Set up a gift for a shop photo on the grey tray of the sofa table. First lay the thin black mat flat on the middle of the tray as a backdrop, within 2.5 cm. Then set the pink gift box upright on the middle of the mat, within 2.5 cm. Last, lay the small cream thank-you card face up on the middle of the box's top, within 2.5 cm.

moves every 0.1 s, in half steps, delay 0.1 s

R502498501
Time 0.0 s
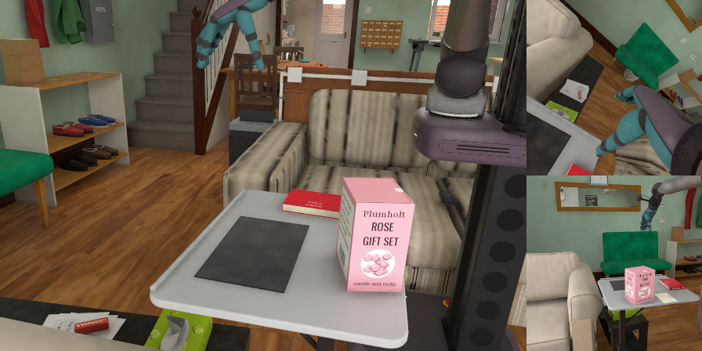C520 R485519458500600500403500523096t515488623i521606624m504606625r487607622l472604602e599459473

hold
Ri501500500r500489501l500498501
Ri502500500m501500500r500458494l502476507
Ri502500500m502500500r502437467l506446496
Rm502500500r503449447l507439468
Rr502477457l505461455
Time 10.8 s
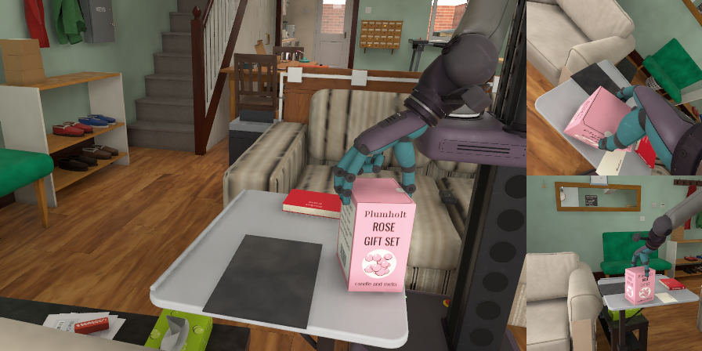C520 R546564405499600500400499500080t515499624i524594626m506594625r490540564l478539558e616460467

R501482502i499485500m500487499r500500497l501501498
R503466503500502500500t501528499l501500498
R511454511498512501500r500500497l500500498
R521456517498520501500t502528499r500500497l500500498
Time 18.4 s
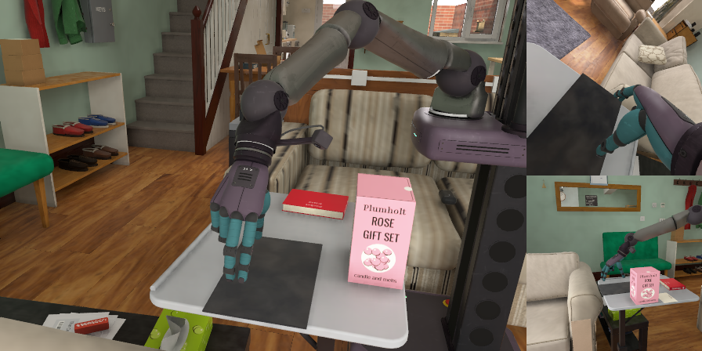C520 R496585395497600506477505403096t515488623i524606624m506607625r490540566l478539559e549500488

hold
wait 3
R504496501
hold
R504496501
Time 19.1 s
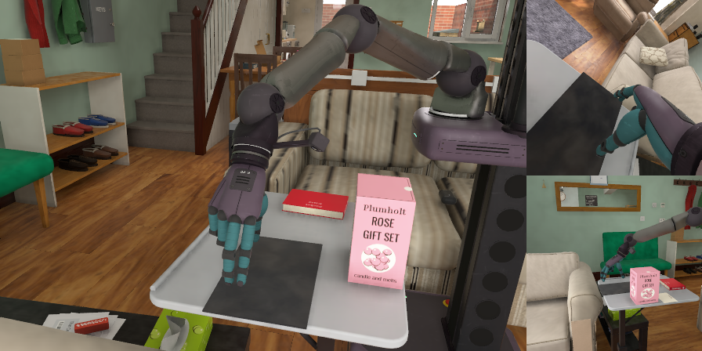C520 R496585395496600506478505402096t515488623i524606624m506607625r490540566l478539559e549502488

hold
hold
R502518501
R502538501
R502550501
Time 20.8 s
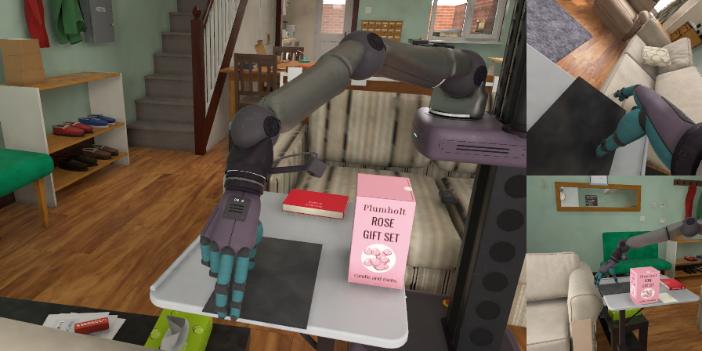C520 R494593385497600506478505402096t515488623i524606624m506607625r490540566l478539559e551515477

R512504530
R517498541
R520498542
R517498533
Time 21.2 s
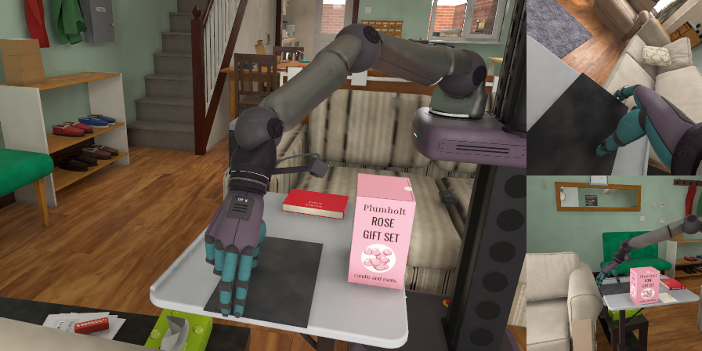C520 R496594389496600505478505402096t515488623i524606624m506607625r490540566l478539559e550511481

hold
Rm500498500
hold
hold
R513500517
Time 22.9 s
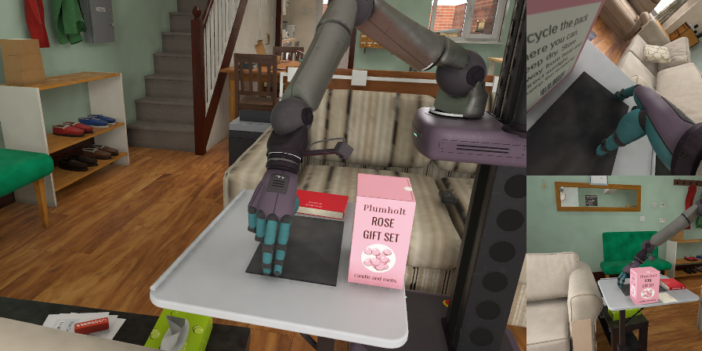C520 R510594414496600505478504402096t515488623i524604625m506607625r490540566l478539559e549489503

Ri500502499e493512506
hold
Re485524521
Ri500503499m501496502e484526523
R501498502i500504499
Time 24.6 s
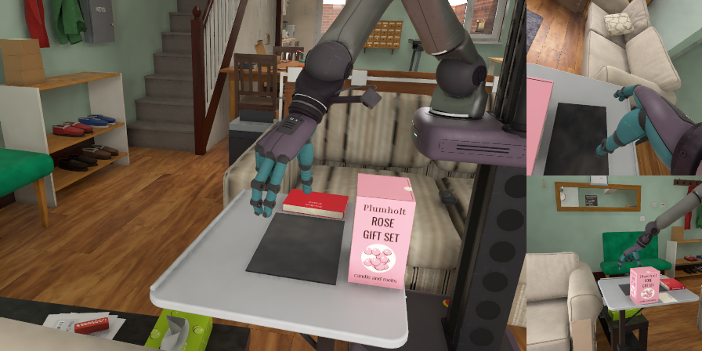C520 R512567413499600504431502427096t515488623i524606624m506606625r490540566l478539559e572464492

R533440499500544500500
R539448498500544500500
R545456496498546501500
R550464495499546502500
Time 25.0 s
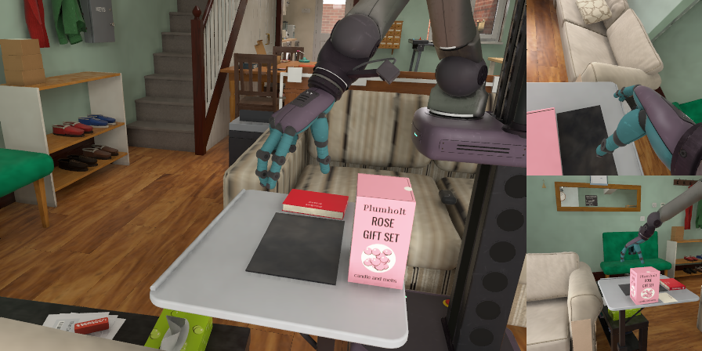C520 R517557413500600503415501448096t515488623i524606624m506606625r490540566l478539559e587457486

R558472492498546501500
R564480493498544501500
R572488491498544501500
R578494491499544502500
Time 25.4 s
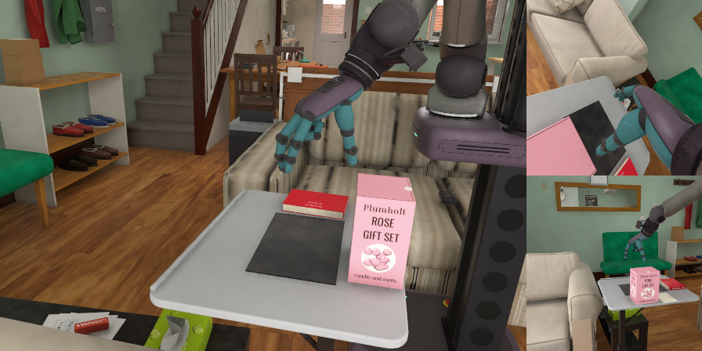C520 R526552412500600502404501472096t515488623i524606624m506606625r490540566l478539559e599454481

R580498491501546502500
R580498489500546500500
R578498489500544500500e531508477
R572500491498540501500e520508482
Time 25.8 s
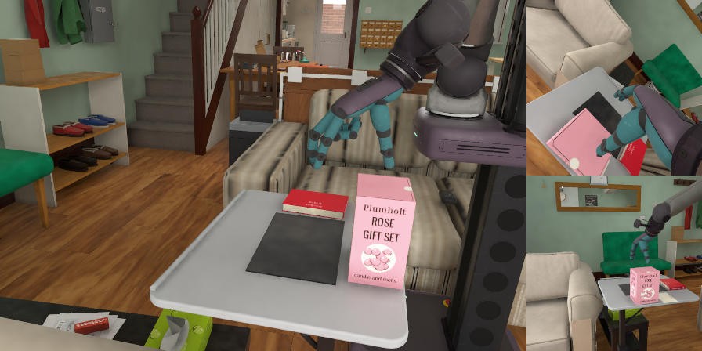C520 R541551410500600501400500502096t515488623i524606624m506606625r490540566l478539559e610454476

R560500492498532501500
R542500495500524500500
R524498498
hold
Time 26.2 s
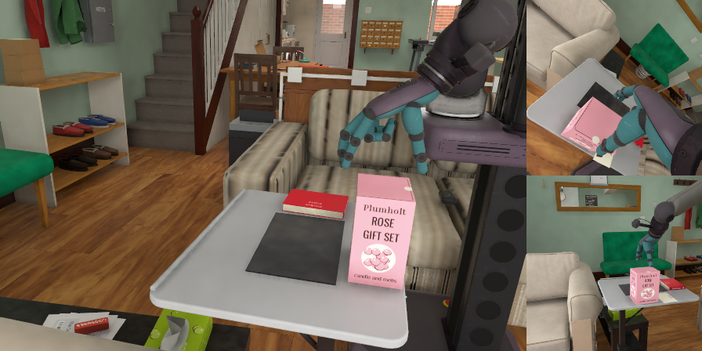C520 R550551408499600500402499520096t515488623i524606624m506606625r490540566l478539559e612455474

hold
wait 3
R501500502
R499502502
hold
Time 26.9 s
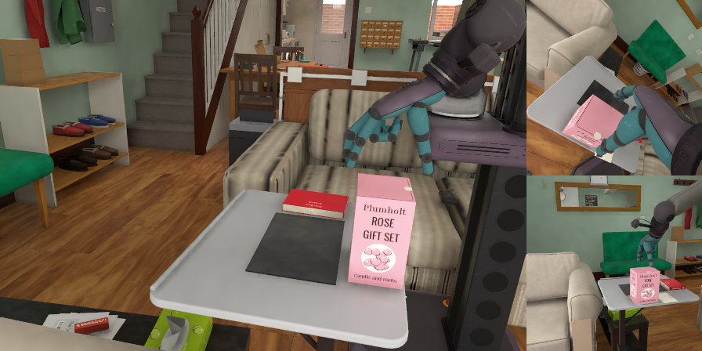C520 R551551408500600501402499522096t515488623i524606624m506606625r490540566l478539559e613455474

hold
hold
R501500502
R501516502
R501534502
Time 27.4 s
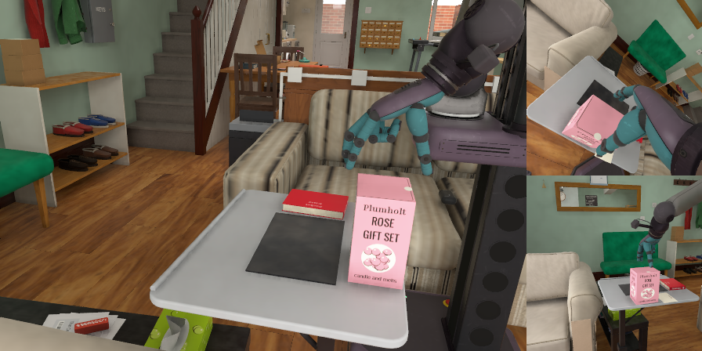C520 R551552408500600501402499522096t515488623i524606624m506606625r490540566l478539559e612455474

R501548502
R502552501
R502548501
R501542502
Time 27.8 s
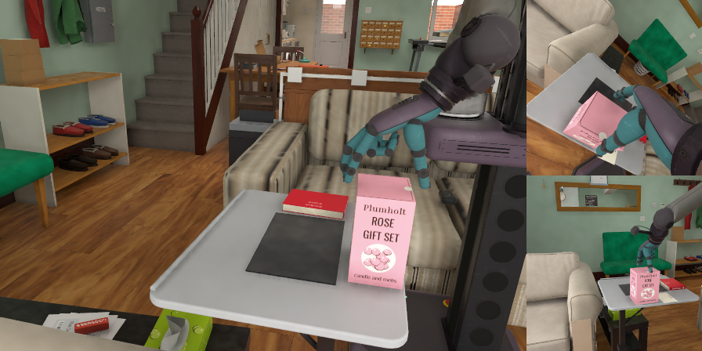C520 R550558408500600501402499522096t515488623i524606624m506606625r490540566l478539559e612457470

R501526502498500501500
hold
hold
R501498502
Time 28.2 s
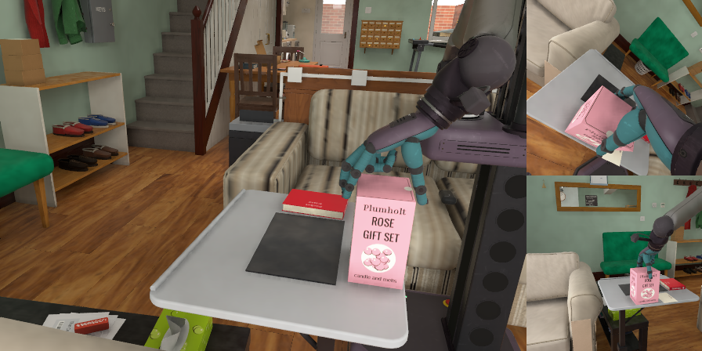C520 R551564408500600500402499522096t515488623i524606624m506606625r490540566l478539559e612459468

hold
Rt500505501i500492501m500494500
Rt500511501i500483501m500488500
Rt500512501i500485501m500488500
Rt500513500m500488500
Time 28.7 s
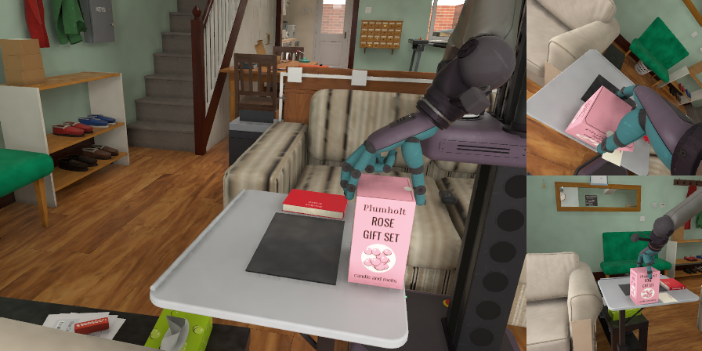C520 R551564408499600500402499522091t515493624i524597625m506600625r490540566l478539559e612459468

Rt500501500i500498500
Rt501510502i499492501m500497500r500500499l501500499
Rt501521502i499487501m500492500r500500497l501500497
Rt501531500i499484500m500489499
R501496502i499484500r500500497l501500497
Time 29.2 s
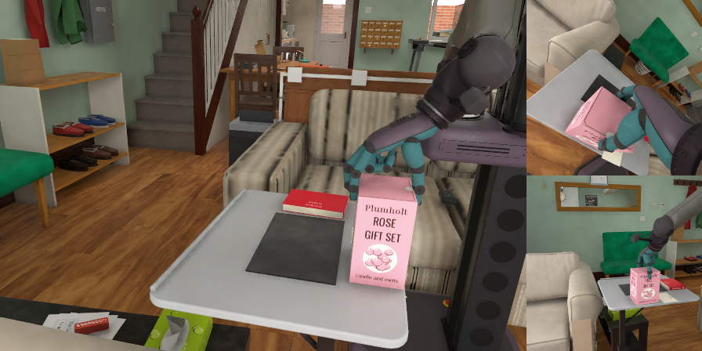C520 R551564408499600500402499522081t515498624i524593625m506594625r490540565l479539558e612459468

R497476503i499483500m500488499r500500497l501501498
R490456509l501501498
R463446525r500500497l500500498
R437452544500502500500
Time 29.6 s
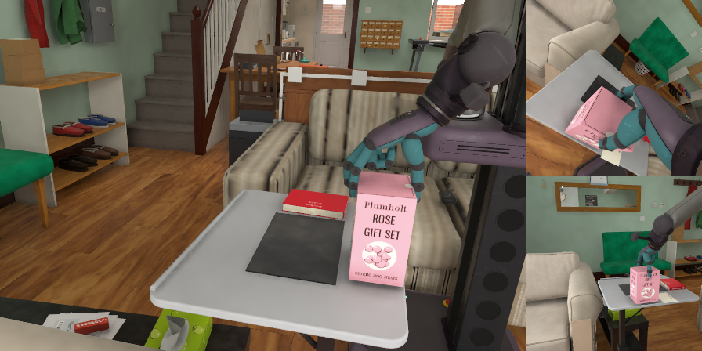C520 R550562408500600500402500522080t515499624i524593625m507594625r490540561l479540555e612458469

R409470562r500501497l500500498
R399484569
R395494572
R402500568r500501498l500501499
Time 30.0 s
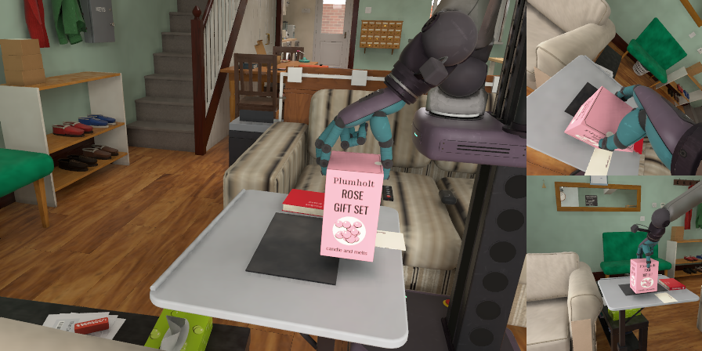C520 R537556417500600500403500523080t515499624i524593625m507594625r490541558l479540553e607456474

R422510555
R445516540500502500500
R471512522r499501499l500501499
hold
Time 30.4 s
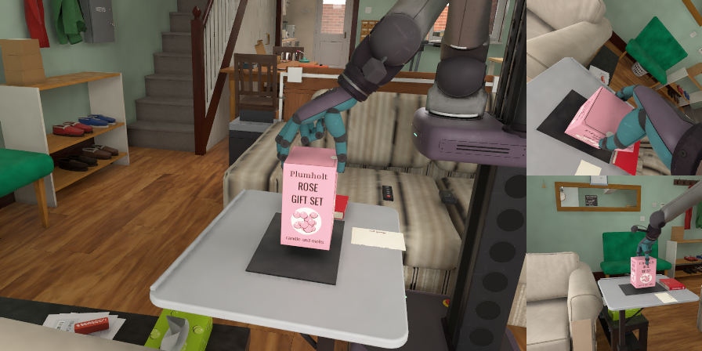C520 R522558427500600500403500523080t515499624i524593625m507594625r490542556l478541552e601456476

hold
hold
hold
hold
hold
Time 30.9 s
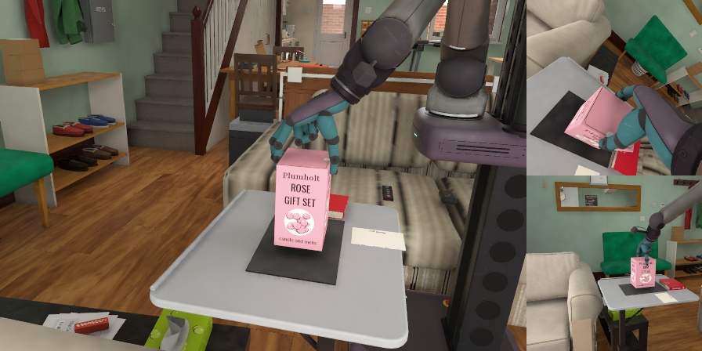C520 R521559428500600500403500523080t515499624i524593625m507594625r490542556l478542551e600457476

hold
hold
R502494501
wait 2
R502506501
R502518501
R502524501
R502520501
R502510501
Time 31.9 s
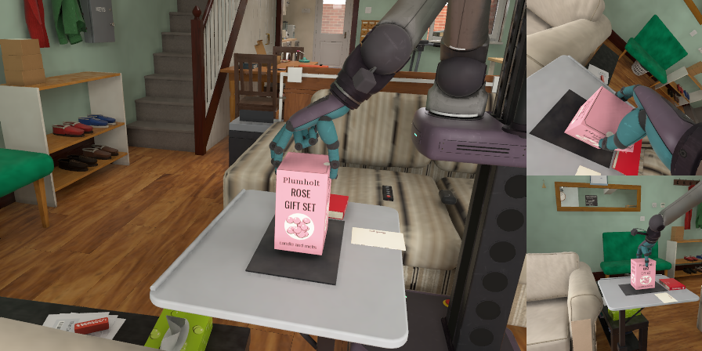C520 R521562428500600500403500523080t515499624i524593625m507594625r490542556l478542551e599458474

hold
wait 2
R502500501t501514501i499491501m500494500
Rt499500500i500499500m500499500
Rt500498500i500502500m500502500
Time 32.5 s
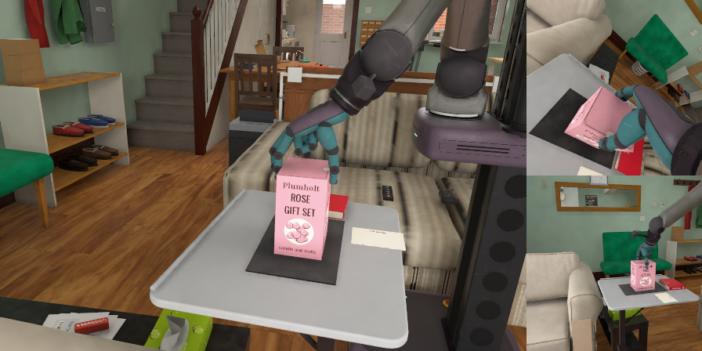C520 R521563428500600500403500523081t515498624i524594625m507594625r490542556l478542551e599459474

Rt500496500i500504500m500504500
Rt500491499i500511499m500511500r500499502l500499501
Rt501490498i500509500m500511500r501497503l501497503
Rt501494499i500504500r500498506l501498505
Rt500499500i500502500m500502500r500499504
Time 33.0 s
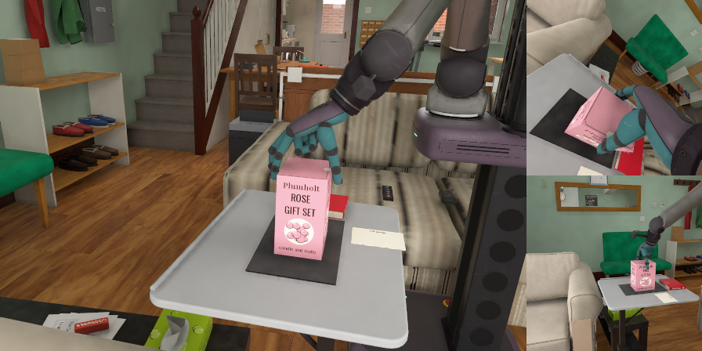C520 R521563428500600500403500523096t515489623i524604624m507604625r490541558l478540552e599459474

Rt500501500r500500503l500500502
Rr500500502l500500502
Rr500500502
Rr500500502
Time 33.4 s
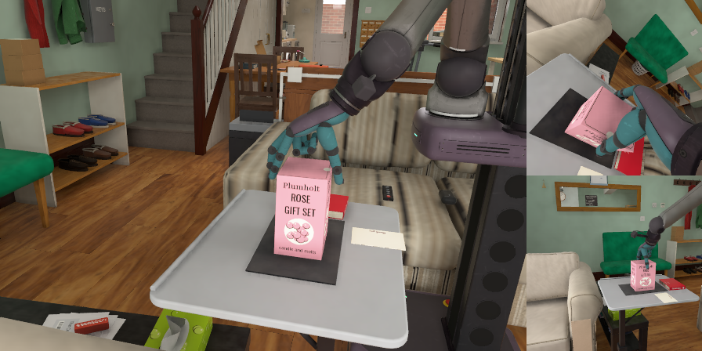C520 R521564428500600500403500523096t515488623i524606624m507606625r490540563l478539557e599459474

Rr500500502l501500502
Rr500500502
R501490502r500500502
R501476502l500500501
R501460502
R502446501
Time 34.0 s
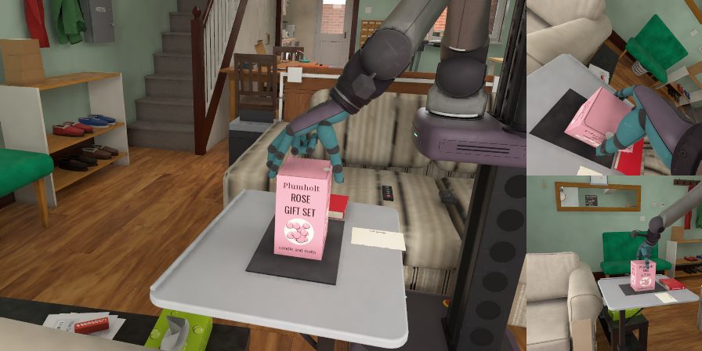C520 R521562428500600500403500523096t515488623i524606624m507606625r490540566l479539559e599458474

R502444501
R502452501
R502466501
hold
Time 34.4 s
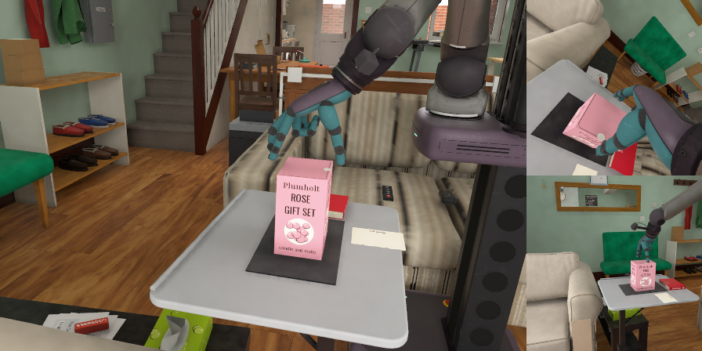C520 R521554428500600500403500523096t515488623i524606624m507606625r490540566l479539559e601455478

hold
hold
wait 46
R525498501500500508500t500518502i500488501m500488500
R551498503503500518500
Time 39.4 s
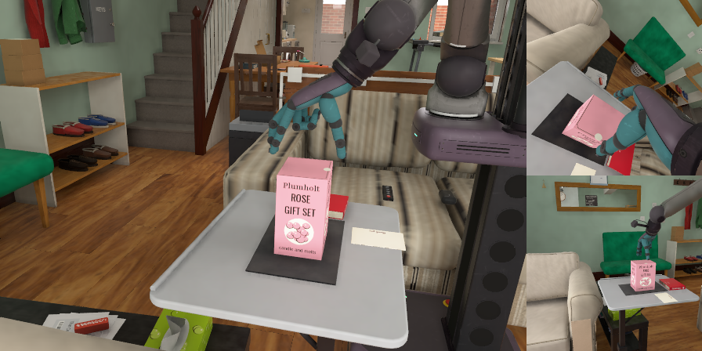C520 R521552428500600500403500523096t515488623i524606624m507606625r490540566l479539559e601454479

R588500505506500529500t500515501i500487500m500489500
R611502505510500537500t500511500i500488500m500488500
R622512506512500542500t500513500i500487500m500488500e590496482
R622526506510500545500t500512500i500487500m500488500e570506475
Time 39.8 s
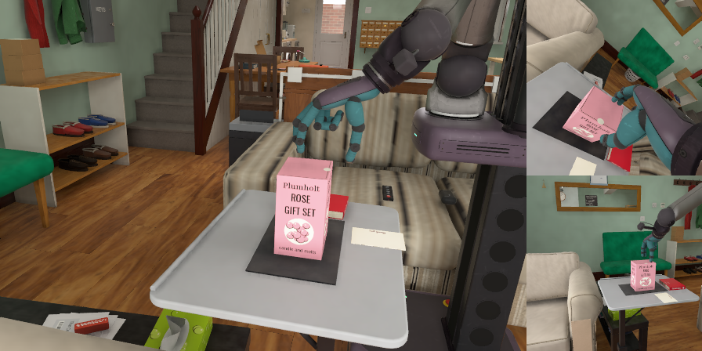C520 R532552428486599503404486523069t515507625i524590625m507592626r490540566l479539559e612452478

R614544506511500547500t500504500i500490500m500488500e541520460
R605560505511500547500t500502500i500495500m500495500e519538441
R599574504510500545500t500502500i500497500m500495500e503560420
R592584504510500545500t500505499i499497500m500498499e497580404
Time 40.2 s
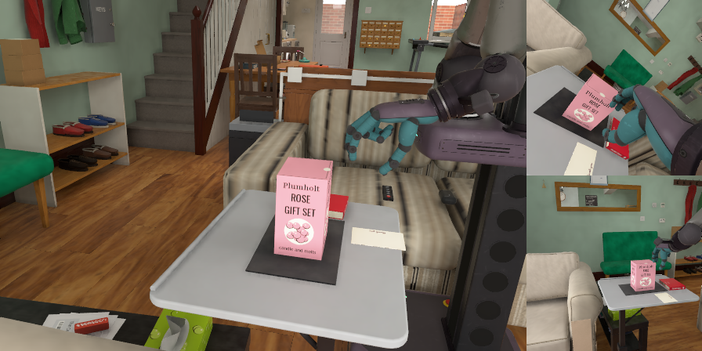C520 R551558429460591509411459521045t515517625i524576625m507577626r490540566l479539559e621455473

R588594505510500545500t500502500i500499500m500498500e495604391
R584600504510500545500t500508499i500495500m500495499r500500499l500500499e499626384
R582602505510500543500t500499500i500501500m500499500r500501500l501500500e513642389
R576598504509500541500i500501500e534646404
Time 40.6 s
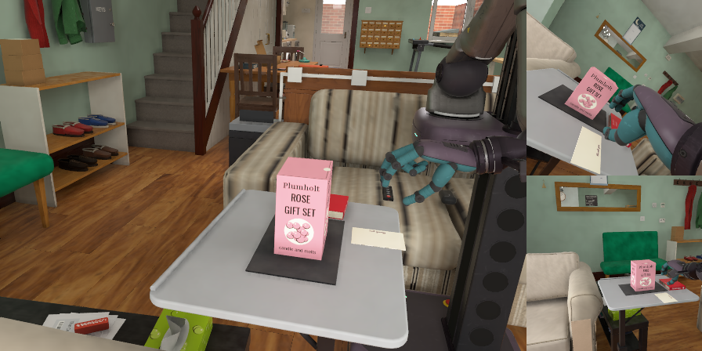C520 R567575430435574515428433517035t515523624i524572625m507573625r490540566l479539559e622476451

R564580505509498533500r500500501l500500501e543628428
R547560504507500525500e529600453
R526534503504500514500e512558474
R511516503e499530488
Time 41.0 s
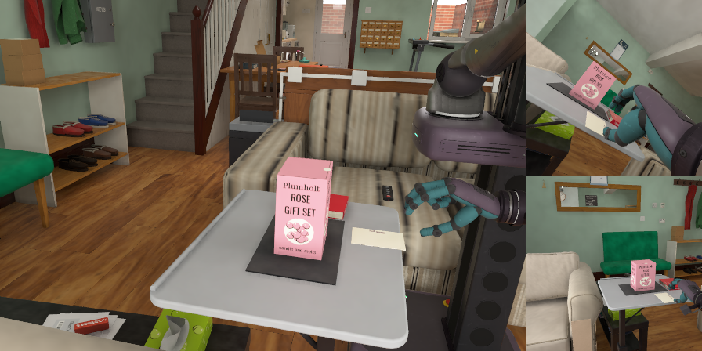C520 R576586430423561518441421514040t515519624i524574625m507574625r490540566l479539560e627492442

hold
hold
hold
hold
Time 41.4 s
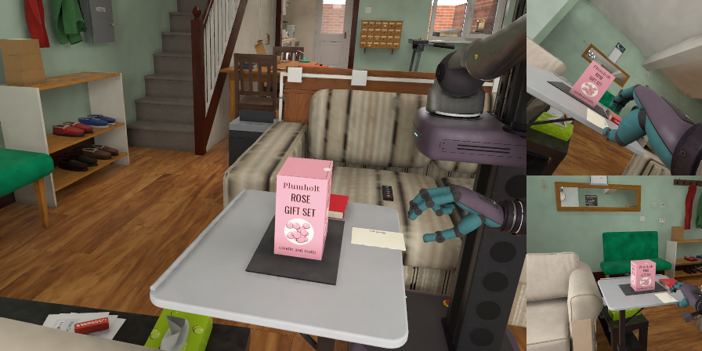C520 R578588431421559518443419513040t515519624i524574625m507574625r490540566l479539560e627496440

hold
R498500501
R496500501
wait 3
R483516507
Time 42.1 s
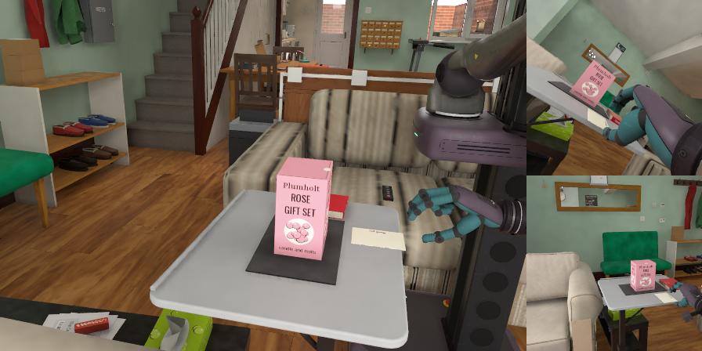C520 R577588430421559518443419513040t515519624i524574625m507574625r490540566l479539560e627496440

R465534509
R444552515
R434558516
R444556515
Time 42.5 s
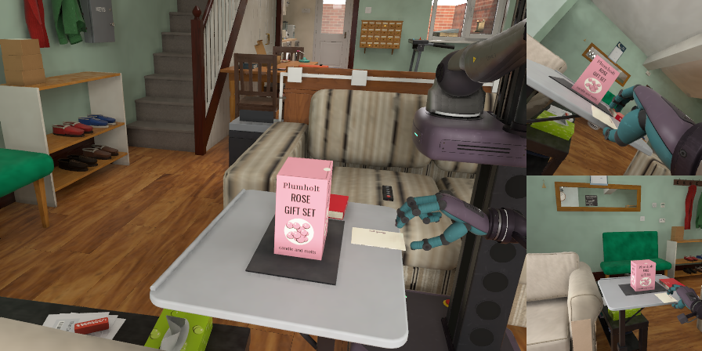C520 R571594432421559519443419513040t515519624i524574625m507574625r490540566l479539560e625500439

R461548511
R491530505
R512514499
R526504495
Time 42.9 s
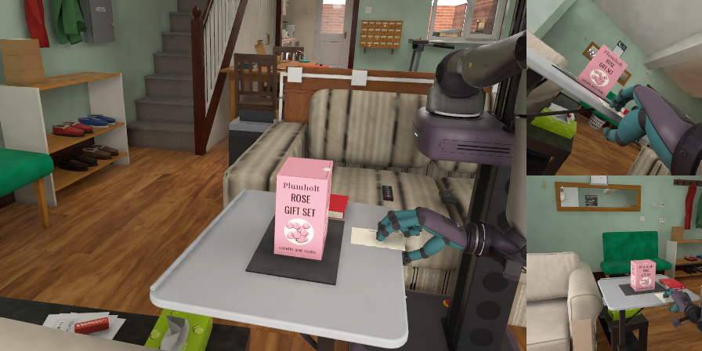C520 R565602433421558519443419513042t515519624i524576625m507576625r490540566l479539560e621508437

R531502494
R531502494i500496500m499496500
R529500494
R524488496i500495499m499495499
